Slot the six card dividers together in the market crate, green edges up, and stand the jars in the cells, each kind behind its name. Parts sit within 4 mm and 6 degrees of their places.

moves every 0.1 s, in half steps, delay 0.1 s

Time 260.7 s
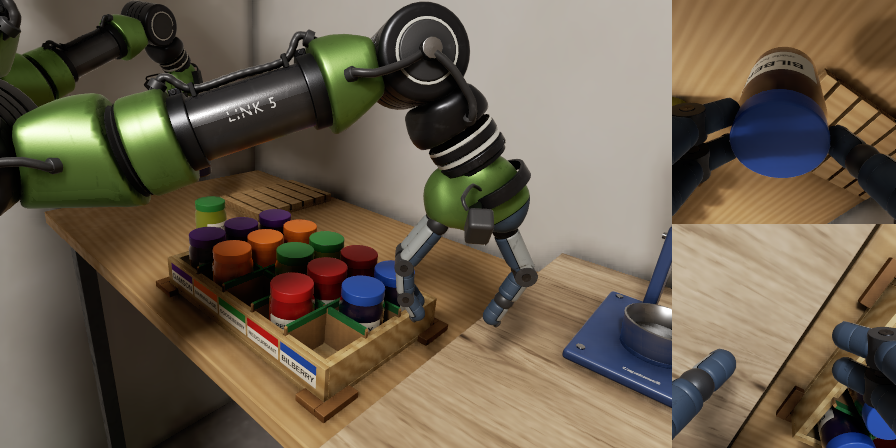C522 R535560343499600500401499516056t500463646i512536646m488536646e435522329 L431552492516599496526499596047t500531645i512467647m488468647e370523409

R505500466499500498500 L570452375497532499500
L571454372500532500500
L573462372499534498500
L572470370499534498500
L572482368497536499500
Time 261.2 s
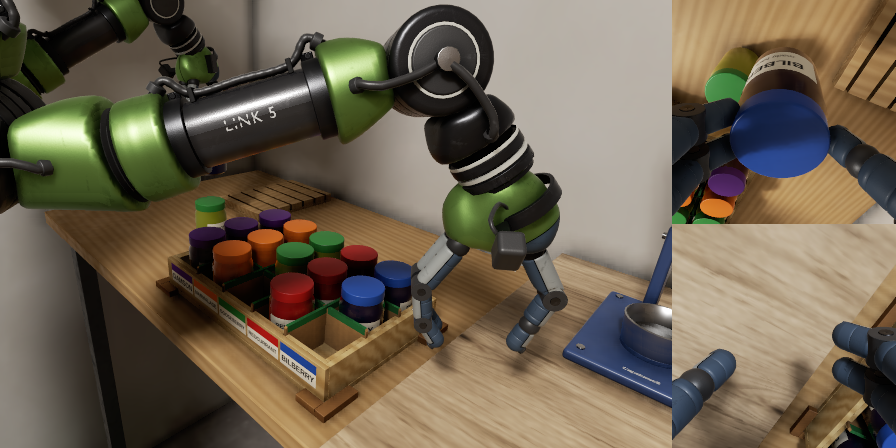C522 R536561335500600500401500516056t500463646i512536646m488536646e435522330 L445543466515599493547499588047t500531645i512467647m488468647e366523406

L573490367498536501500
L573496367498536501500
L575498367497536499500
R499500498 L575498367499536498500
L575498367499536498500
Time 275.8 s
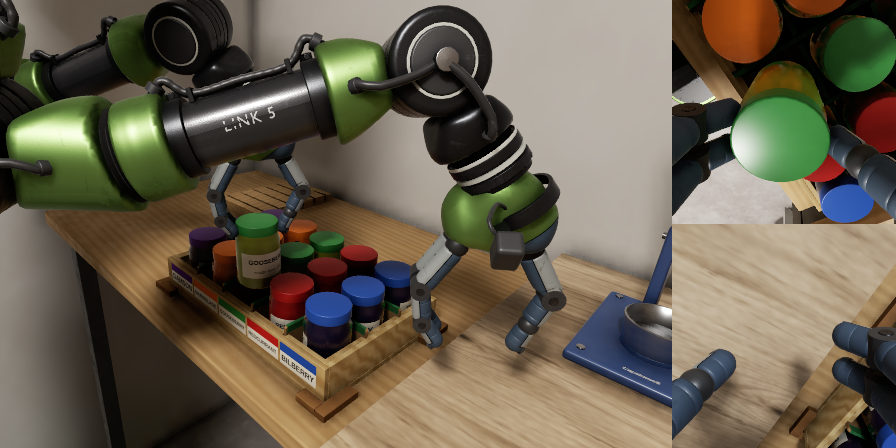C522 R536561336500600500401500516056t500463646i512536646m488536646e435522330 L480557385499600500598501518047t500531645i512467647m488468646e382522405

hold
Lt500473491m500525493
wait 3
L496496501
hold
hold
L496500501
L496504501499500503500
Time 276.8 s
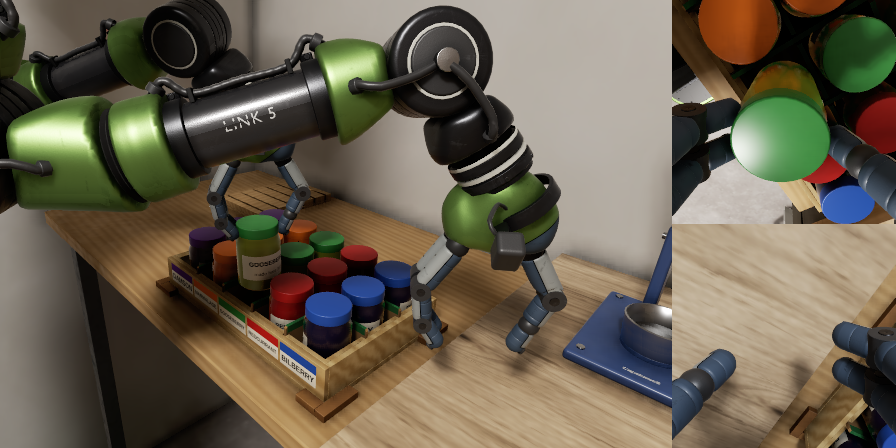C522 R536561336500600500401500516056t500463646i512536646m488536646e435522330 L480558385500600500598500518047t500531645i512467647m488468646e382522405

L496508501
L498510501
L498512501498500501500
L498514501498500501500
L496514501
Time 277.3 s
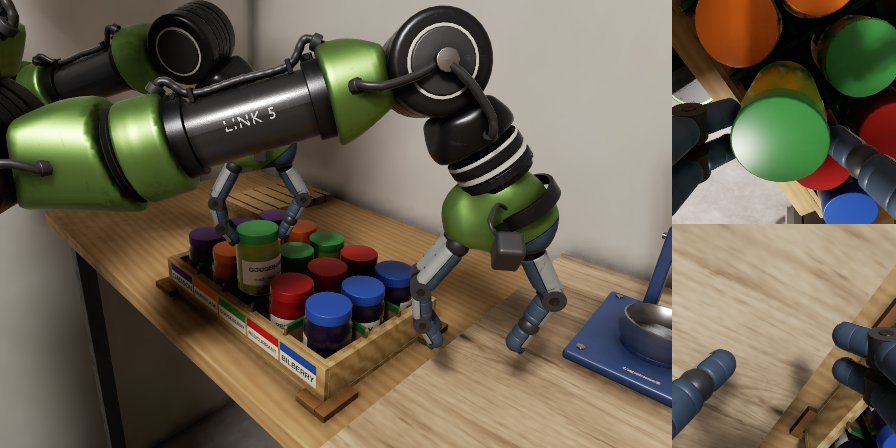C522 R536561336500600500401500516056t500463646i512536646m488536646e435522330 L480560385499600499598501518047t500531645i512467647m488468646e382522405

L496512499
L496512499
L497512499
L497512499
L497512499
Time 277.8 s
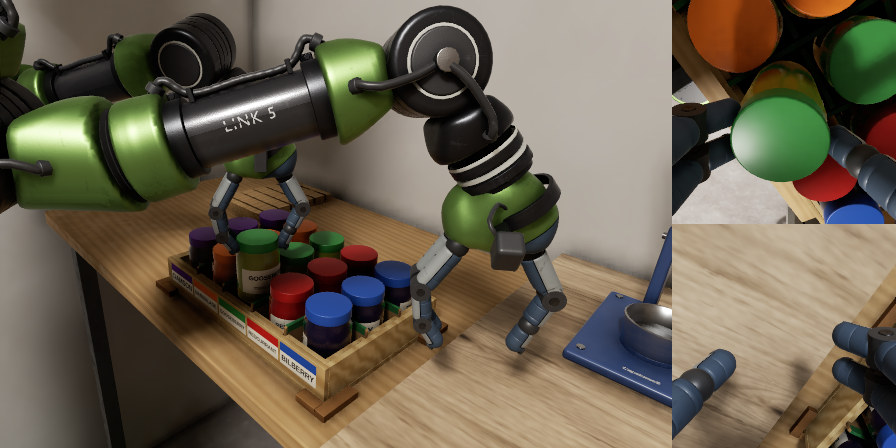C522 R536561336500600500401500516056t500463646i512536646m488536646e435522330 L480563385498600499598502518047t500531645i512467647m488468646e381522406

L496512499
L496512501
L496512501
L498512501
L497512499
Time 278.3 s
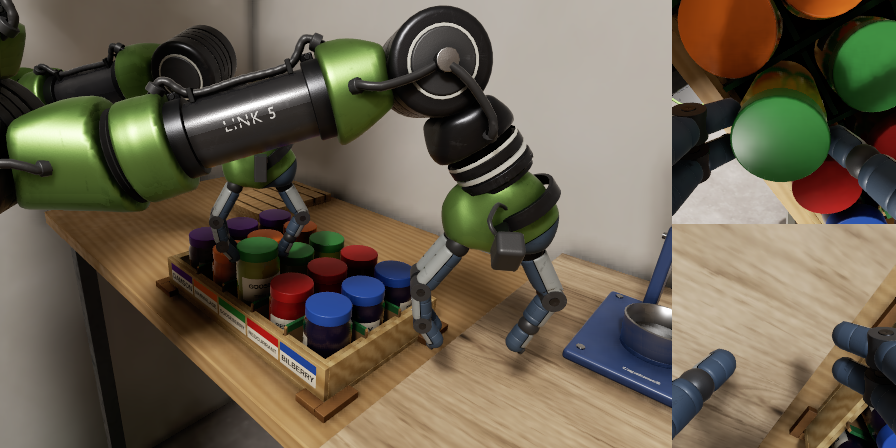C522 R536561336500600500401500516056t500463646i512536646m488536646e435522330 L480566386498600499598502518047t500531645i512467647m488468646e381523406

L497512499
L497512499500500500500
L497512499
L497512499
L498512501
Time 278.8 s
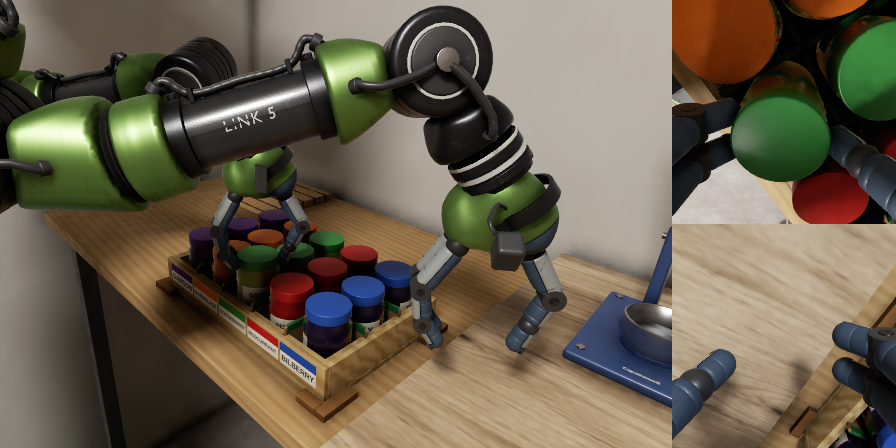C522 R536561336500600500401500516056t500463646i512536646m488536646e435522330 L480569385498600499598502518047t500531645i512467647m488468646e380523406

L498512501
L496512501t500473492i500526492
L496512499
L496508499
L497504499
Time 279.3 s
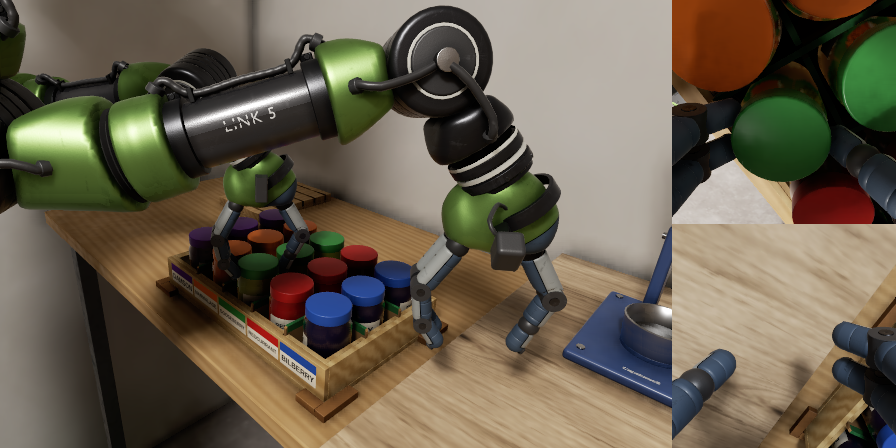C522 R536561336500600500401500516056t500463646i512536646m488536646e435522330 L480572386498600499598502518047t500532645i512468646m488468646e380523406

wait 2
Lt500475493i500523494m500522494
Lt500489498i500511498m500510498
Lt500501500i500499500m500499500
L498494501t500502500i500498500m500498500
L498484501t500502500i500497500m500497500
L496470501t500502500i500498500m500498500
L491452503t500502500i500498500m500498500
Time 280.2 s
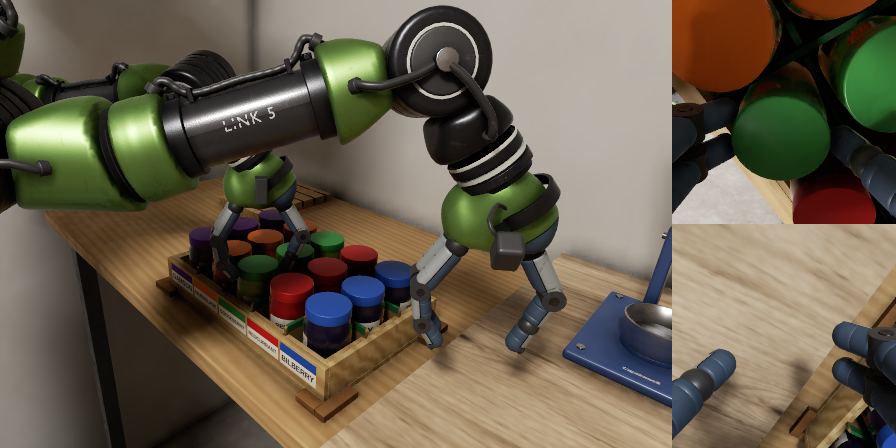C522 R536561336500600500401500516056t500463646i512536646m488536646e435522330 L480573385498600499598502518052t500534645i512466647m488466647e380523406

L477438508i500499500m500499500
L453432517
L427436528502500499500t500501500
L405450536t500501500
L394462542503500497500
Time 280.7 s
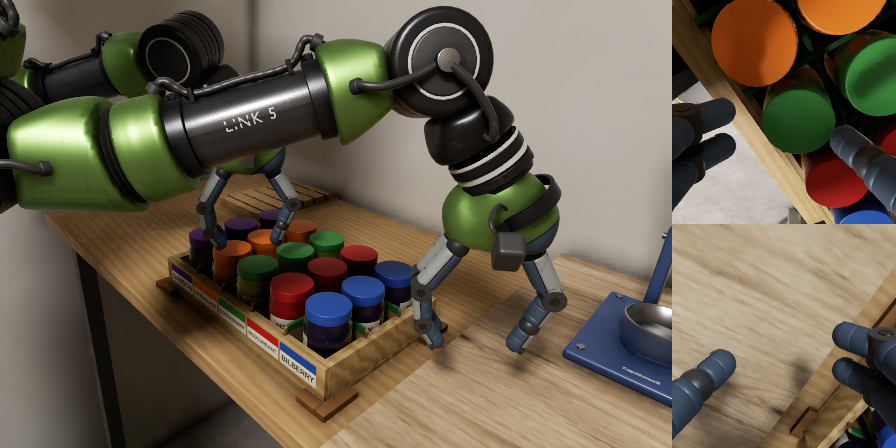C522 R536561335500600500401500516056t500463646i512536646m488536646e435522330 L474561388499600499598502518056t500536645i512464647m488464647e376523407

L398472541
L409478537
L431484527
L453490517
L474494509
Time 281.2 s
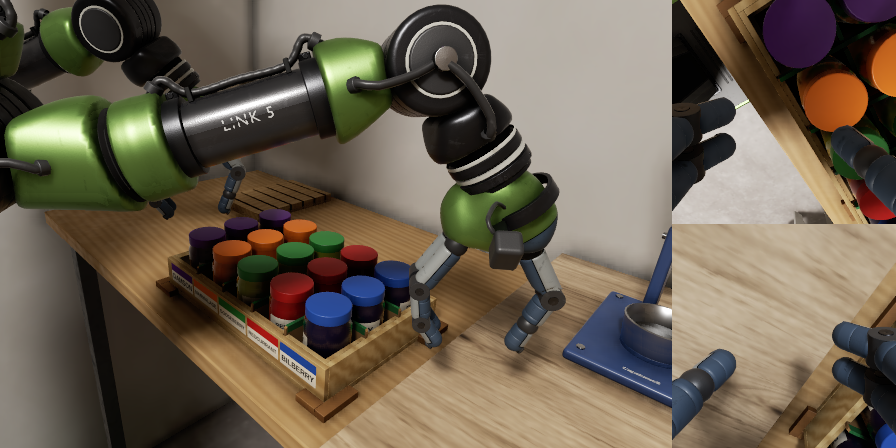C522 R536561336500600500401500516056t500463646i512536646m488536646e435522330 L456555396500600500598500518056t500537645i512464647m488464647e357522412

hold
hold
hold
hold
hold
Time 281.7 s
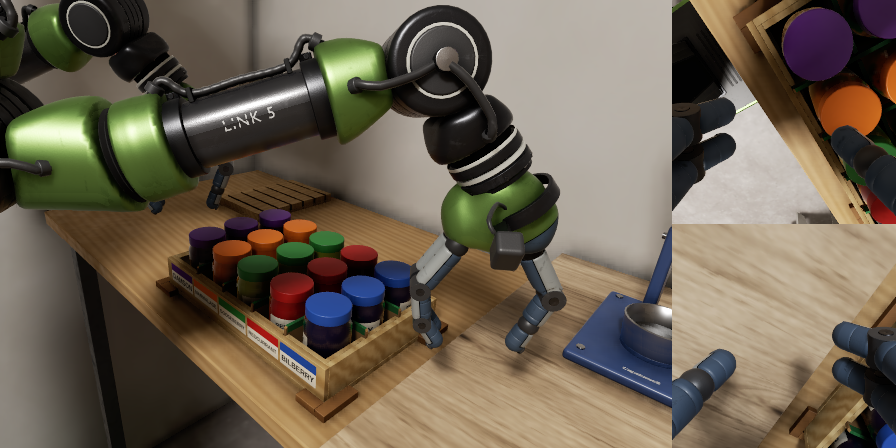C522 R536561336500600500401500516056t500463646i512536646m488536646e435522330 L453554397500600500598500518056t500537645i512464647m488464647e354522412

hold
L499500498
hold
hold
hold
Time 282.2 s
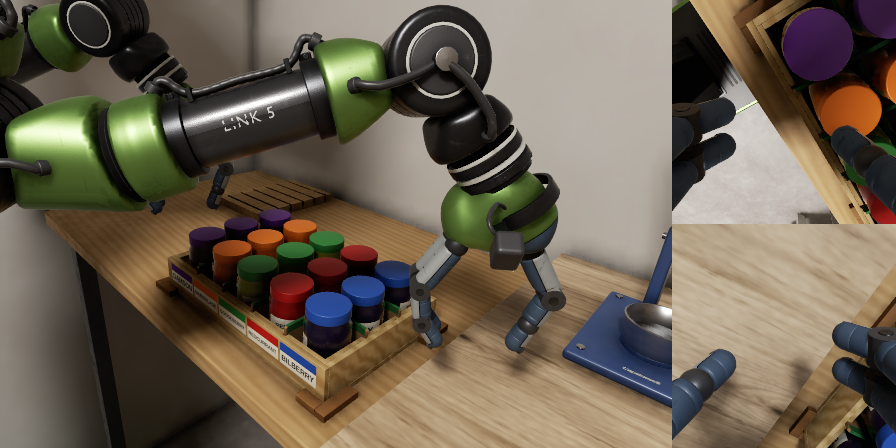C522 R536561336500600500401500516056t500463646i512536646m488536646e435522330 L453554397500600500598500518056t500537645i512464647m488464647e354522412

done
